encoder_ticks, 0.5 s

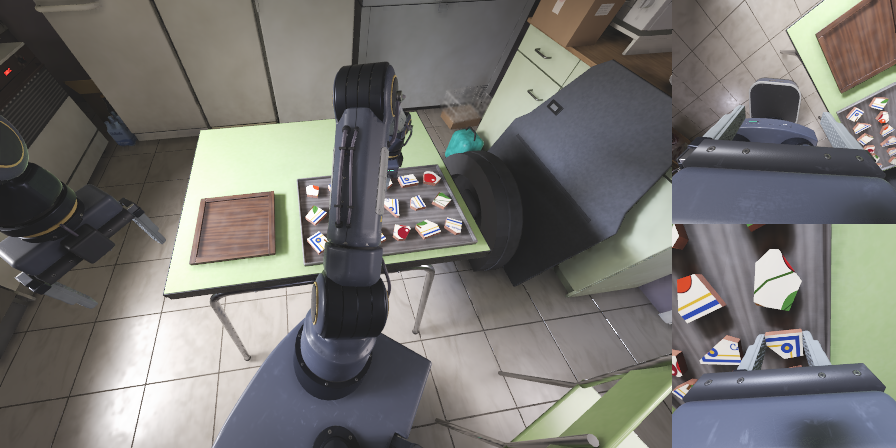R joints 55 33 -31 81 17 51 -120, 180 -684 28, 0 0 -100, 54 -84 0, 52. L joints -48 30 0 77 -13 88 50, 373 -59 318, 0 0 -100, 0 -100 0, 110. Torso joints 444. Base. Head -60 55. Camera 7 -65 686, 28 -49 -82, -87 -49 0
2673,2425,1693,2965,2237,2628,681,52,1500,2390,2047,2928,1898,3048,2621,110,444,0,0,2048,1361,2679

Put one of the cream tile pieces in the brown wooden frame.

2579,2354,1637,3019,2208,2652,860,42,1500,2389,2047,2928,1898,3048,2621,110,444,0,0,2048,1362,2679
